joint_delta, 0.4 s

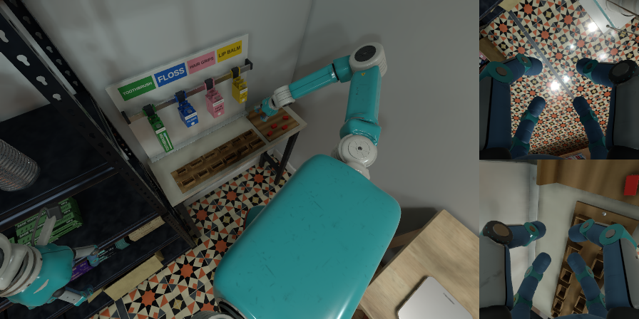R joints 95 88 -123 116 54 -39 -63, 468 -453 178, 50 -11 -86, -54 74 -40, 34, tips 0 -26 122, 21 0 121, 0 22 121, -21 0 121. L joints 110 95 -64 114 -51 115 -37, 294 359 516, 1 0 -100, 0 -100 0, 48, tips 0 31 123, 30 0 124, 0 -30 124, -30 0 124. Torso joints 577. Base. Camera 61 186 976, 33 -39 -86, -75 -67 1

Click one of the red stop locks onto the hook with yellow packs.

R437463512412689519459507t500499501i506500502m500506502r494500502 L500500500500500500499501t500500500i500500500m500500500r500500500 B500500500
